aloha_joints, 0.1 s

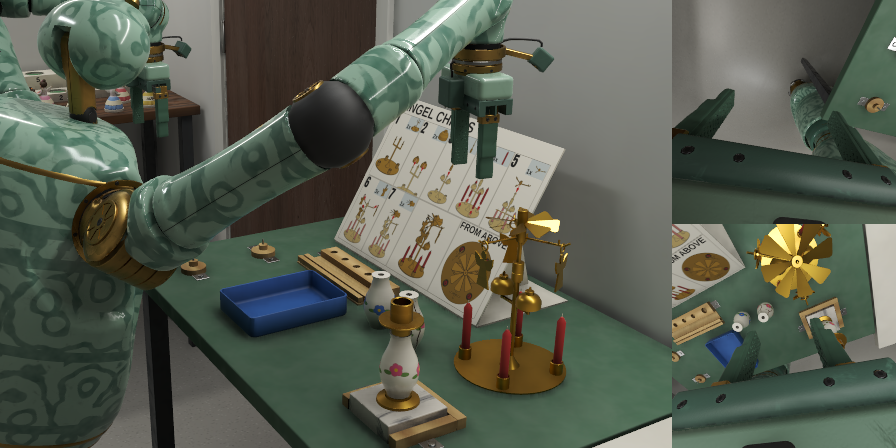R joints 161 48 -122 73 -117 142 -22, 536 -390 298, 1 -1 -100, -23 -97 1, 60. L joints 27 134 4 121 164 -96 54, 390 366 203, 0 0 -100, 0 -100 0, 110. Torso joints 164. Base. Camera -239 -1266 636, 51 79 -35, 84 -54 1
[0.477, 2.333, 0.062, 2.111, 2.861, -1.684, 0.939, 1.00, 2.810, 0.832, -2.130, 1.266, -2.037, 2.473, -0.388, 0.54, 0.164, 0.000, 0.000, 0.000]

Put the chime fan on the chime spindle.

[0.478, 2.332, 0.062, 2.111, 2.861, -1.683, 0.939, 1.00, 2.871, 0.872, -2.101, 1.415, -2.026, 2.521, -0.295, 0.54, 0.164, 0.000, 0.000, 0.000]
